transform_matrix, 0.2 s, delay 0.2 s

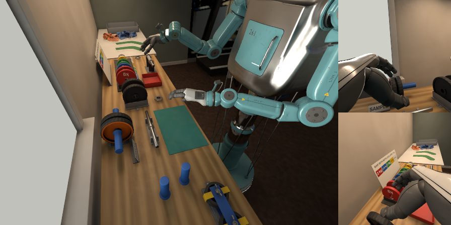R 555 -395 1137, 74 9 -67, 11 -99 -1, 60, tips 15 10 125, 21 85 126, 4 85 125. L 477 14 1049, 46 -67 -58, -84 -13 -52, 65, tips 15 -7 125, 21 -87 126, 4 -87 126. Base. Camera 692 589 1479, -22 -73 -65, -96 29 0
right matrix: 0.665 0.113 0.738 0.555 0.065 -0.993 0.093 -0.395 0.744 -0.014 -0.668 1.137; gripper: 0.060; thumb: 0.015 0.010 0.125; index: 0.021 0.085 0.126; middle: 0.004 0.085 0.125
left matrix: -0.277 -0.843 0.461 0.477 -0.728 -0.129 -0.673 0.014 0.627 -0.522 -0.578 1.049; gripper: 0.065; thumb: 0.015 -0.007 0.125; index: 0.021 -0.087 0.126; middle: 0.004 -0.087 0.126
base: 0.000 0.000 0.000

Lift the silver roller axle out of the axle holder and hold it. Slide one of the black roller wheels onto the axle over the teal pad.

right matrix: 0.805 0.023 0.593 0.598 0.016 -1.000 0.017 -0.389 0.593 -0.004 -0.805 1.164; gripper: 0.062; thumb: 0.015 0.008 0.124; index: 0.021 0.086 0.126
left matrix: -0.169 -0.845 0.507 0.519 -0.896 -0.082 -0.435 -0.011 0.410 -0.528 -0.744 1.047; gripper: 0.066
